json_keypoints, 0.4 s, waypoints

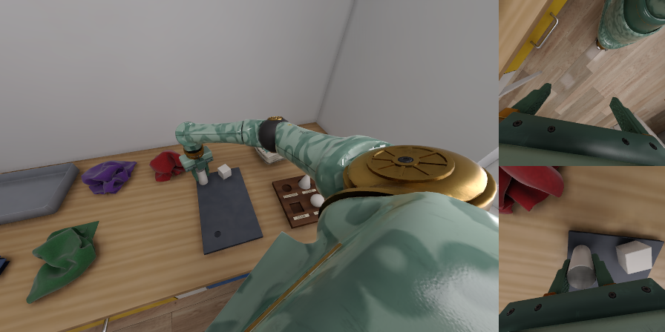R 577 -284 59, 0 0 -100, -22 -97 0, 37. L 296 380 194, -1 0 -100, -100 3 1, 110. Base. Head -49 46. Camera 118 -60 598, 46 -52 -72, -75 -66 0
{"right": {"points": [576.6, -283.4, 178.6, 583.4, -255.7, 58.5, 570.6, -311.8, 58.6]}, "left": {"points": [296.9, 379.6, 313.9, 231.2, 381.5, 194.3, 361.2, 377.9, 193.5]}, "base": [0.0, 0.0, 0.000], "head": [-0.851, 0.800]}

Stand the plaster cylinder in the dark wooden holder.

{"right": {"points": [574.2, -284.8, 197.0, 579.9, -261.2, 77.0, 569.1, -308.6, 77.0]}, "left": {"points": [296.8, 379.4, 314.0, 231.2, 381.3, 194.4, 361.1, 377.8, 193.6]}, "base": [0.0, -0.3, 0.000]}
